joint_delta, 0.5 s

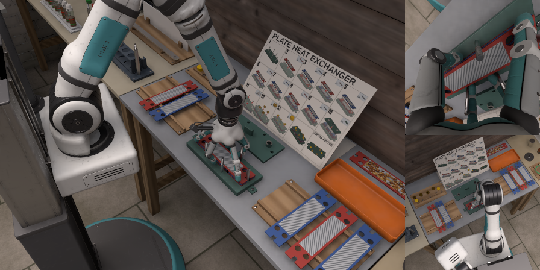R joints 8 25 130 0 26 -21, 450 -56 37, 0 0 -100, 98 22 0, 70, tips 0 -42 147, 102 -34 138, 25 35 147, -26 35 147, -103 -34 136. Torso joints 667. Base. Camera 50 -701 886, 31 63 -71, 90 -43 2

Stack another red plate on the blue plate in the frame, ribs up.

R472391511498597474499t500500500i499501500m500500500r501499500l501500502 B500500500
